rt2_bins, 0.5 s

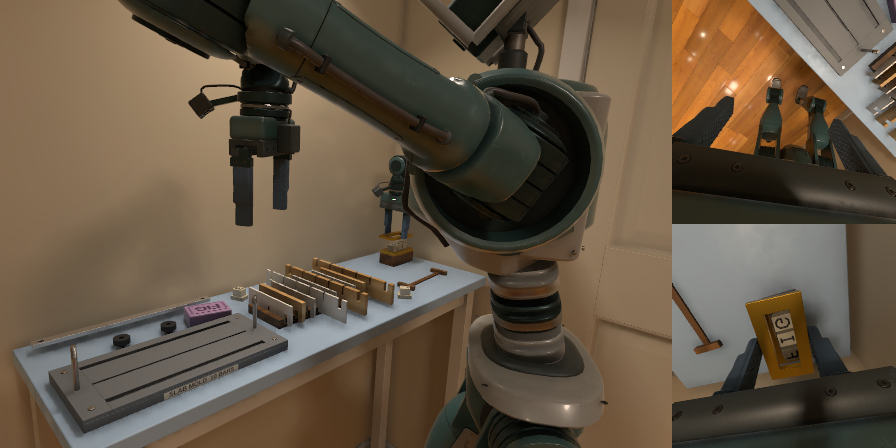R 245 -664 98, 1 1 -100, 86 -51 1, 53. L 340 137 300, 0 0 -100, 0 -100 0, 110. Base. Camera 97 696 414, 24 -95 -21, -97 -25 4

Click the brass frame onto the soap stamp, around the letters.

0 123 119 119 129 128 135 154 128 128 128 128 128 128 0 128 128 128
